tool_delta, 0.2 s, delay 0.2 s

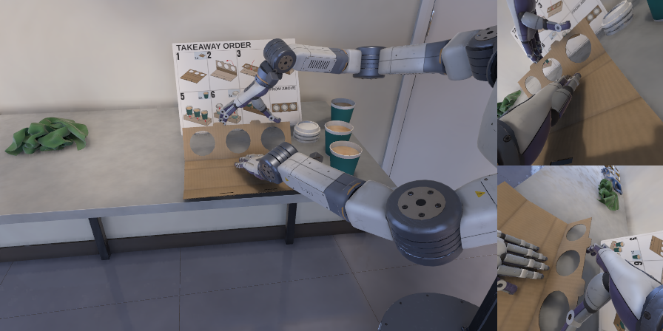R 6 443 939, 14 99 1, -99 14 10, 96, tips 15 -36 106, 21 127 109, 4 130 108, -13 131 104, -31 125 83. L 38 553 781, -8 97 21, 30 22 -93, 31, tips 56 -104 75, 27 -145 95, 5 -154 101, -18 -145 97, -39 -121 88. Base. Camera 1279, 0 52 85, 100 0 0

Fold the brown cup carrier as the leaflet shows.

R481522487483488476500t500500500i500503498m500500501r500500500l500500501 L500485473494501500490t499500500i499501502m501519517r500500500l499498497 B500500500
